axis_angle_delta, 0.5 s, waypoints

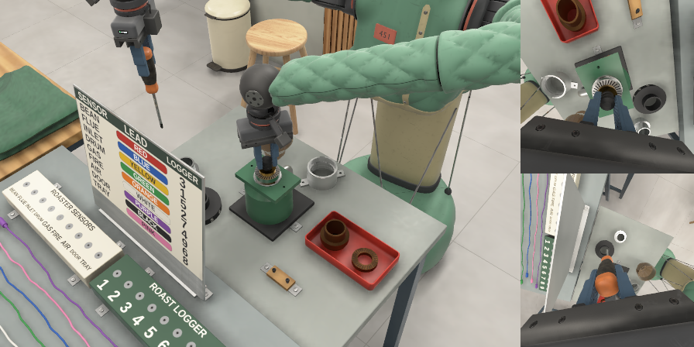R 768 -306 403, 1 1 -100, -91 -41 -1, 29. L 683 -86 168, 0 0 -100, 73 -68 0, 23. Camera 1343 394 989, -55 -42 -72, -56 83 -5

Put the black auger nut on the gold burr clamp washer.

right position: 0.0 0.0 0.0; gripper: 2.3
left position: 0.0 0.0 -0.3; rotation: 0.00 0.00 -1.00 66.1; gripper: 0.0
